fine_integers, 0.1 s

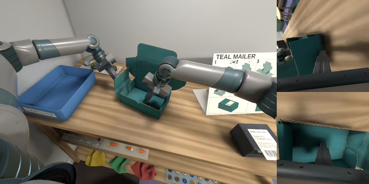R 567 188 16, 4 34 -94, 11 93 34, 0. L 587 352 59, -6 -63 -78, 9 77 -63, 0. Base. Head 24 44. Camera 129 47 531, 66 28 -70, 40 -92 1
56721,18799,1556,1830,30728,5364,0,58657,35186,5900,-1603,-29272,10416,0,0,0,0,4111,7708

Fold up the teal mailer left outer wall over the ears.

56743,18920,660,1824,30728,5396,0,58714,35106,6021,-1586,-29192,10618,18,-3,28,3,4141,7695
